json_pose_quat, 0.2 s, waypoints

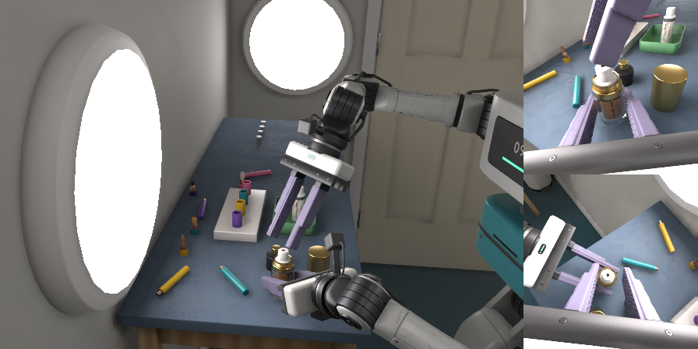R 560 -23 122, 43 28 -86, 55 -83 1, 40. L 563 -26 26, 32 -85 -42, -93 -36 0, 43. Base. Camera 703 761 590, -12 -91 -40, -99 12 2
{"right": {"position": [0.560, -0.023, 0.122], "rotation": [0.074, -0.922, -0.279, -0.258], "gripper": 0.040}, "left": {"position": [0.563, -0.026, 0.026], "rotation": [0.305, 0.694, -0.478, 0.443], "gripper": 0.043}, "base": [0.000, 0.000, 0.000]}

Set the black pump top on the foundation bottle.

{"right": {"position": [0.560, -0.041, 0.132], "rotation": [0.064, -0.905, -0.364, -0.209], "gripper": 0.062}, "left": {"gripper": 0.033}}
